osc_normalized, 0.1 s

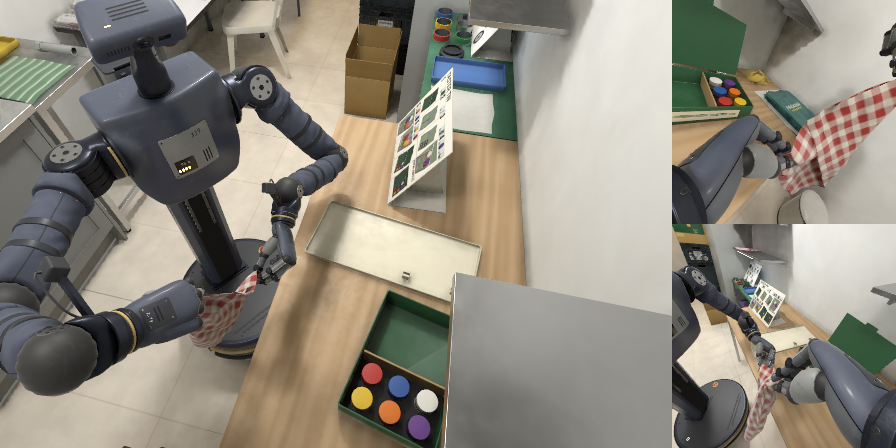R 496 -206 420, -48 18 -86, 26 96 6, 0, tips 15 41 125, 25 49 125, 6 48 126, -10 43 56, -22 42 51. L 436 -56 216, 1 -92 -39, -100 -2 4, 0, tips 14 -41 125, 23 -51 125, 7 -50 126, -10 -43 56, -22 -41 51. Base. Camera 874 -206 1002, -44 40 -81, 67 74 0

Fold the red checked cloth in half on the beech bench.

[-0.002, -0.043, -0.106, -0.003, -0.070, 0.046, 0.99, 0.000, 0.000, 0.000, 0.000, 0.000, 0.000, 0.000, 0.000, 0.000, 0.000, 0.000, 0.000, 0.000, 0.000, 0.000, -0.049, 0.020, -0.006, 0.110, 0.028, 0.010, 1.00, 0.000, 0.000, 0.000, 0.000, 0.000, 0.000, 0.000, 0.000, 0.000, 0.000, 0.000, 0.000, 0.000, 0.000, 0.000, 0.000, 0.000, 0.000]
